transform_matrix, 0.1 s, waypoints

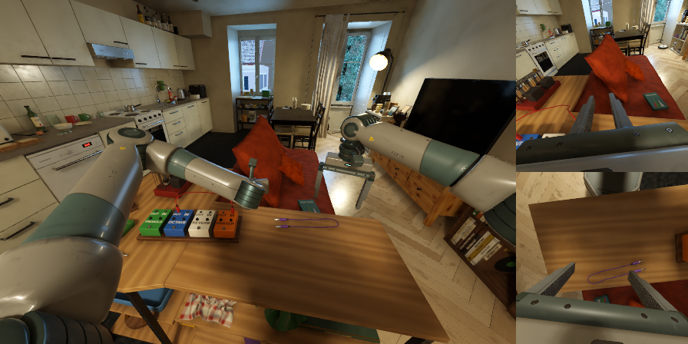R 698 -6 251, 1 1 -100, -2 100 1, 128. L 681 337 245, 79 44 -42, 48 -87 0, 35. Base. Head 25 29. Camera 140 38 642, 78 37 -50, 43 -90 0
right matrix: -1.000 -0.015 0.010 0.698 -0.015 1.000 0.013 -0.006 -0.010 0.012 -1.000 0.251; gripper: 0.128
left matrix: 0.366 0.485 0.795 0.681 0.202 -0.875 0.441 0.337 0.909 -0.001 -0.418 0.245; gripper: 0.035
base: 0.000 0.000 0.000
head: 0.443 0.515

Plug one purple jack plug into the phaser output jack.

right matrix: -1.000 -0.015 0.012 0.697 -0.015 1.000 0.011 -0.005 -0.012 0.011 -1.000 0.251
left matrix: 0.370 0.492 0.788 0.680 0.210 -0.870 0.445 0.338 0.905 0.001 -0.426 0.246
base: 0.023 -0.025 0.034
